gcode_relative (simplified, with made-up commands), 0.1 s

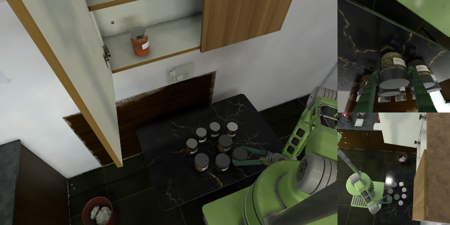R 450 -85 725, 59 39 -71, -55 84 0, 100. Camera 6 490 2066, 58 -15 -80, -34 -94 -6

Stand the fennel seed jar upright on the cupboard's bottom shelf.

G91 G1 X0.3 Y-0.2 Z4.8 A0.0 B0.0 C0.0 S84.9
